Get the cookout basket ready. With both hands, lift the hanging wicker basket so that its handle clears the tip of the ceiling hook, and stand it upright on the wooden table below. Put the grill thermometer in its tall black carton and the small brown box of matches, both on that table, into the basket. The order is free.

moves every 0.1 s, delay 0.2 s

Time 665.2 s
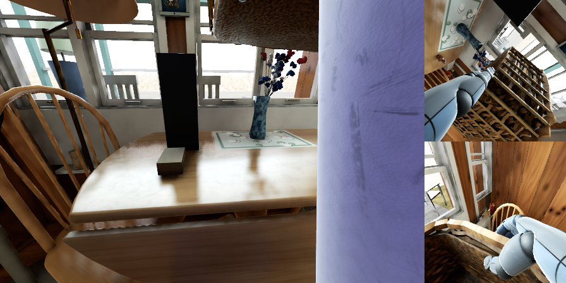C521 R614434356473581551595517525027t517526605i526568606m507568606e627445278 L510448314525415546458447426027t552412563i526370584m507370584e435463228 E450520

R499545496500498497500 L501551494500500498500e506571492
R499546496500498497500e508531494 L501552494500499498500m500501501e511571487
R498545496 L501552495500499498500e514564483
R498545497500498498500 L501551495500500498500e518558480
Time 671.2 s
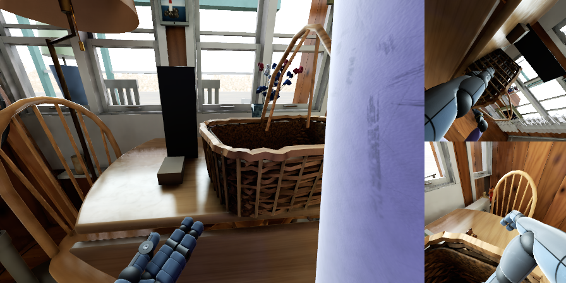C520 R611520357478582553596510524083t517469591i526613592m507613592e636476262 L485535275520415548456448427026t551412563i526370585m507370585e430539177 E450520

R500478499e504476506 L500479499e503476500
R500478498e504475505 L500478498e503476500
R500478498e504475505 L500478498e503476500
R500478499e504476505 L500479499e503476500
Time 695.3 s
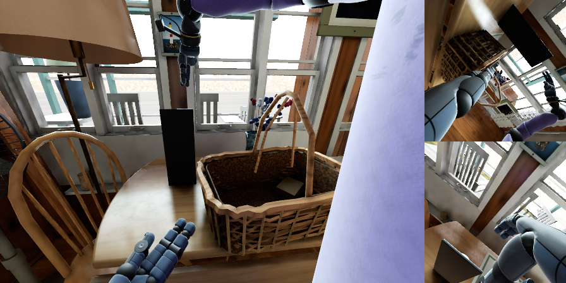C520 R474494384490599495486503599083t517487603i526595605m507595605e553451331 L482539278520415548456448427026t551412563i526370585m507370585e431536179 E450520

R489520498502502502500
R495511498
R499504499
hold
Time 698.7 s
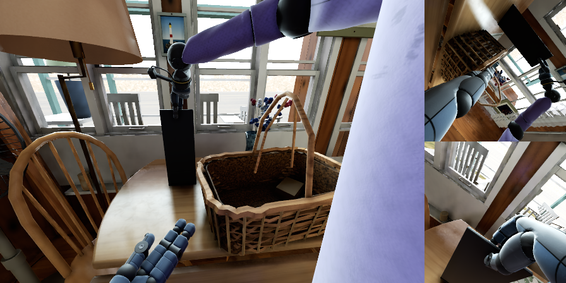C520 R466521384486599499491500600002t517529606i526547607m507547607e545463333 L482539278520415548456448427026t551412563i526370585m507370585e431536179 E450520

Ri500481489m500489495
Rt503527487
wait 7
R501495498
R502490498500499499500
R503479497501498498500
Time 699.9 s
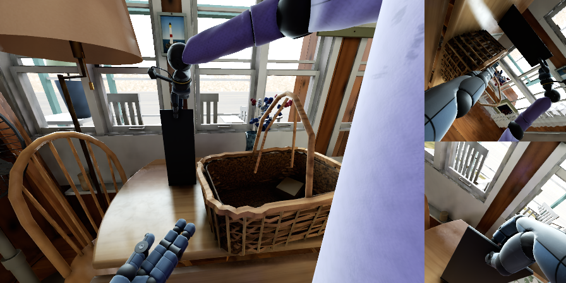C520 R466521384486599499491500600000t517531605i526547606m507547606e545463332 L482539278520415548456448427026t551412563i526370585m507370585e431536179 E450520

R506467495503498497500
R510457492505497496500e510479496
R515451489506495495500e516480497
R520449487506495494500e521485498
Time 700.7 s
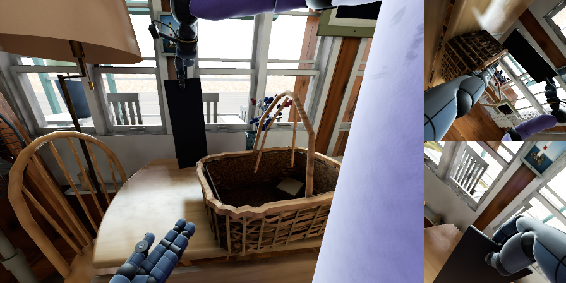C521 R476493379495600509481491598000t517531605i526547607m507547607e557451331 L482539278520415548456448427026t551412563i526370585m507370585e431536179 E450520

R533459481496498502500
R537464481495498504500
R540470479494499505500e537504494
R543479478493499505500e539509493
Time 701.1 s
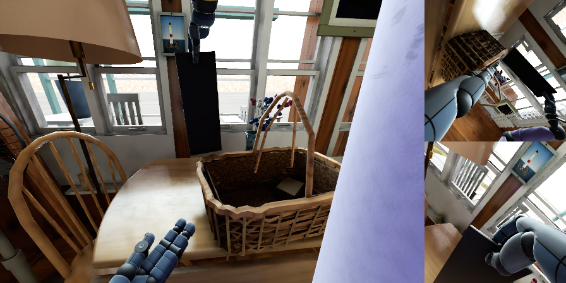C520 R490475372495600507476492597000t517531605i526547607m507547607e572448329 L482539278520415548456448427026t551412563i526370585m507370585e431536179 E450520

R544490477494499504500e538517494
R541503478e535524495
R534514481498500501500
R524517486
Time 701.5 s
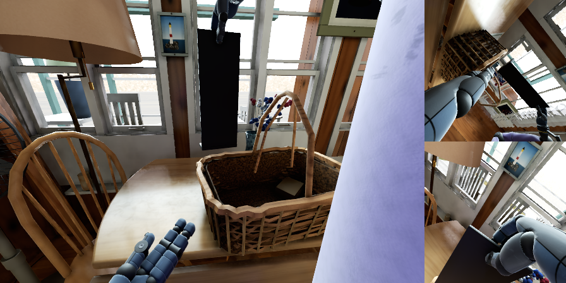C520 R508466363487599498474499597000t517531605i526547607m507547607e589453327 L482539278520415548456448427026t551412563i526370585m507370585e431536179 E450520

R513516491
R506510495
hold
R500499498
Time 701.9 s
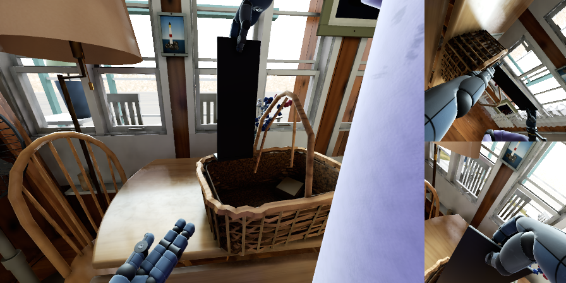C520 R519473358486599496474500597000t517531605i526547607m507547607e599464325 L482539278520415548456448427026t551412563i526370585m507370585e431536179 E450520

hold
R500498498
hold
R501499498
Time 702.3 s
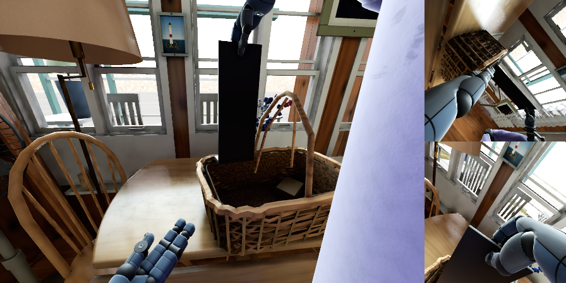C520 R519475357486599496474500597000t517531605i526547607m507547607e600465325 L482539278520415548456448427026t551412563i526370585m507370585e431536179 E450520

R501503498
R501510498
R502521498
R502531498
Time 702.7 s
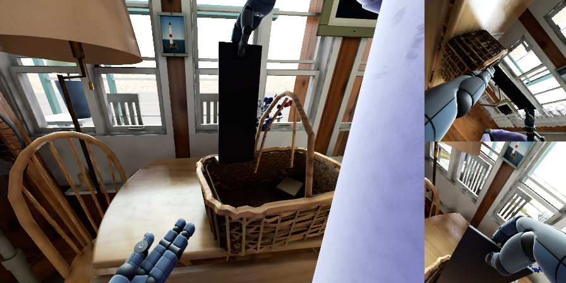C520 R519476357486599496474500597000t517531605i526547607m507547607e600465325 L482539278520415548456448427026t551412563i526370585m507370585e431536179 E450520

R501538497
R501542497
R501544498
R501543498
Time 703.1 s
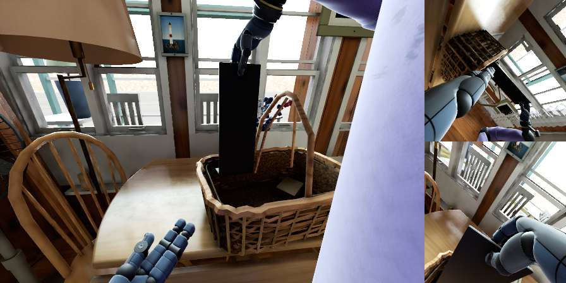C520 R520489357486599496474500597000t517531605i526547607m507547607e603472324 L482539278520415548456448427026t551412563i526370585m507370585e431536179 E450520

R501539498
R500533498
R500525497
R501517497
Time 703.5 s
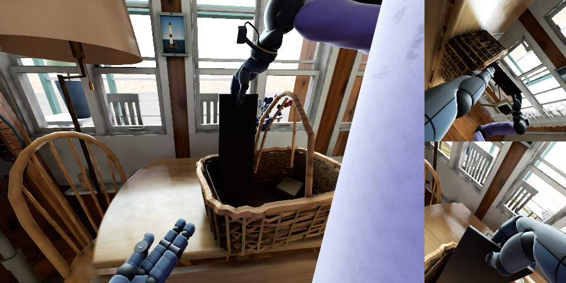C520 R520509357486599496474500597000t517531605i526547607m507547607e607478322 L482539278520415548456448427026t551412563i526370585m507370585e431536179 E450520

R501511495
R501507492
R502503489
R502500488
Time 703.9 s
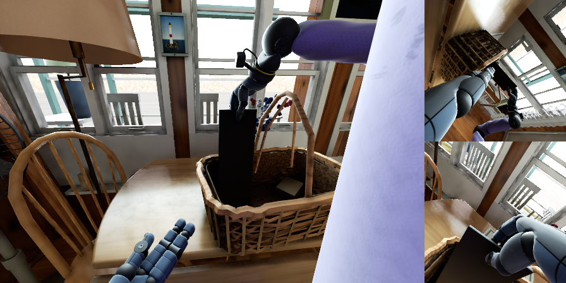C520 R520518357486599496474500597000t517531605i526547607m507547607e608480321 L482539278520415548456448427026t551412563i526370585m507370585e431536179 E450520

R502499490
R501499493
hold
hold
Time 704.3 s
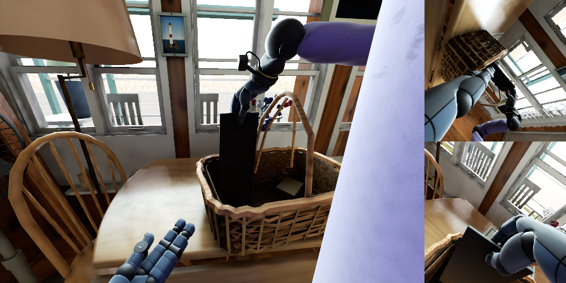C520 R521520353486599496474500597000t517531605i526547607m507547607e609481320 L482539278520415548456448427026t551412563i526370585m507370585e431536179 E450520

hold
Rt502514495i500489495m500494497
Rt500501500i500501500m500501500
Rt500498500i500502500m500502500
R500499498t500496500i500504500m500504500
Rt500490500i500511500m500511500
Rt500477499i500521499m500522499
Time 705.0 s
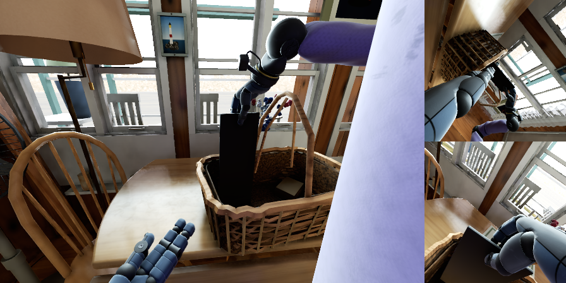C520 R521520352486599496474500597004t517529606i526548607m507548607e609481320 L482539279520415548456448427026t551412563i526370585m507370585e431536179 E450520

Rt500470500i500527500m500527500
Rt500476500i500525500
Rt500487500m500515500
hold
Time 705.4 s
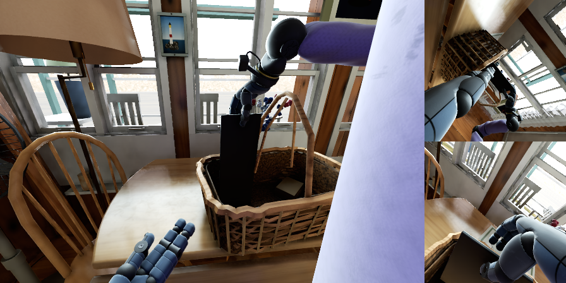C520 R521520352486599496474500597044t517509606i526569607m507569607e609481320 L482539279520415548456448427026t551412563i526370585m507370585e431536179 E450520

hold
R500498499501501500500
hold
hold
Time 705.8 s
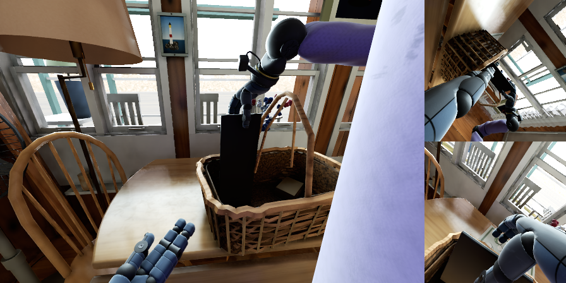C520 R521520352486599496474500597072t517496606i526583607m507583607e609481320 L482539279520415548456448427026t551412563i526370585m507370585e431536179 E450520

hold
hold
R501496498
R501493498
R500487498
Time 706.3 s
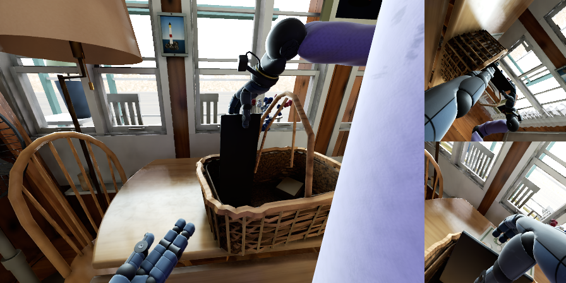C520 R521520352486599497475500597072t517496606i526584607m507584607e609481320 L482539279520415548456448427026t551412563i526370585m507370585e431536179 E450520

R500479499
R499474499
R497470498
R493468497
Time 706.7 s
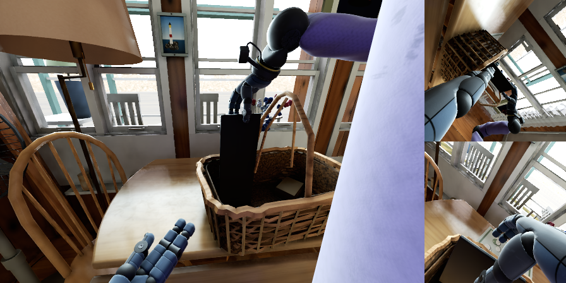C520 R521515352486599497475500597072t517496606i526584607m507584607e609481320 L482539279520415548456448427026t551412563i526370585m507370585e431536179 E450520

R488467495
R482465494
R476464493
R475466492
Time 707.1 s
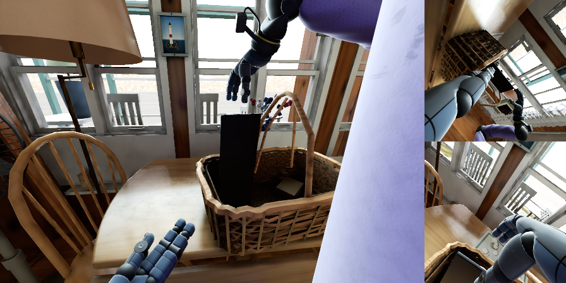C520 R518502351486599497475500597072t517496606i526584607m507584607e605476323 L482539279520415548456448427026t551412563i526370585m507370585e431536179 E450520

R477468492
R482473494e480476504
R487481495
R493488496
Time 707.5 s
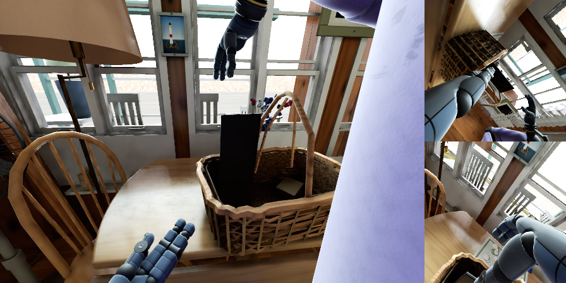C520 R508488348487599497475500597072t517496606i526584607m507584607e594465328 L482539279520415548456448427026t551412563i526370585m507370585e431536179 E450520

hold
R500498499
hold
hold
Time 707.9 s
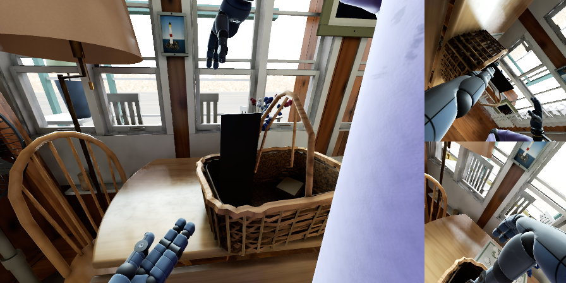C520 R504482347486599497475500597072t517496606i526584607m507584607e590459328 L482539278520415548456448427026t551412563i526370585m507370585e431536179 E450520

hold
hold
hold
hold
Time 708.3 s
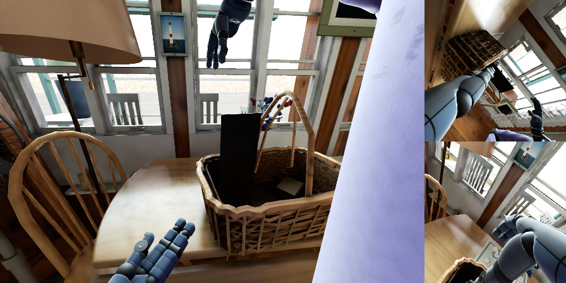C520 R504482347486599497475500597072t517496606i526584607m507584607e590459328 L482539278520415548456448427026t551412563i526370585m507370585e431536179 E450520

hold
hold
hold
hold
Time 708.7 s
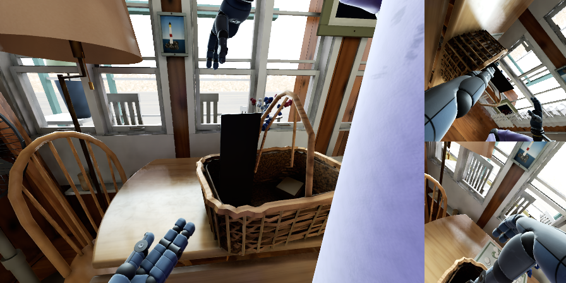C520 R504482347486599497475500597072t517496606i526584607m507584607e590459328 L482539278520415548456448427026t551412563i526370585m507370585e431536179 E450520

done
